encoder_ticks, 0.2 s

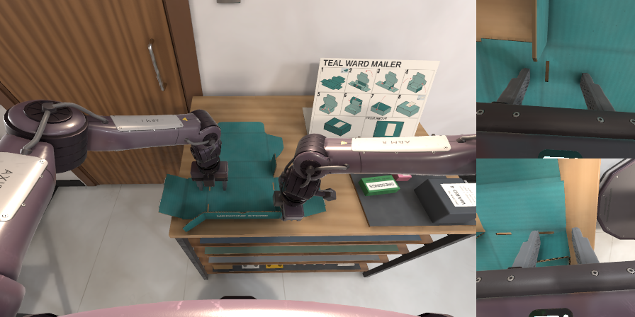R joints 83 39 -112 109 -64 -21 68, 418 -141 53, 14 0 -99, -99 0 -14, 44. L joints 82 15 -115 71 -61 0 -32, 517 87 15, 1 0 -100, 0 -100 0, 70. Torso joints 845. Base. Head 0 53. Camera 129 0 688, 60 0 -80, 0 -100 0
2992,2487,775,3290,1325,1809,2819,44,2980,2224,736,2861,1351,2054,1685,70,845,0,0,2048,2048,2647

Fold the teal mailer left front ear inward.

2994,2536,771,3249,1368,1863,2724,84,3003,2251,761,2920,1318,2042,1741,70,845,0,0,2048,2046,2646
